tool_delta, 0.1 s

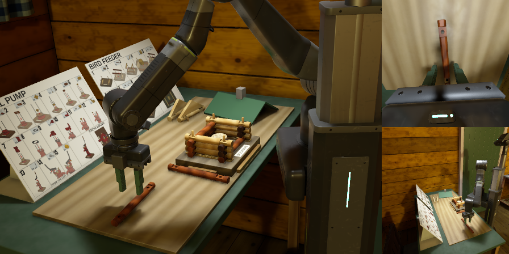R -190 599 1042, 0 100 0, 91 0 -40, 40. Base. Camera 669, -2 39 92, 100 6 0

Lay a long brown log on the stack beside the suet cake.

R500500515 B500500500
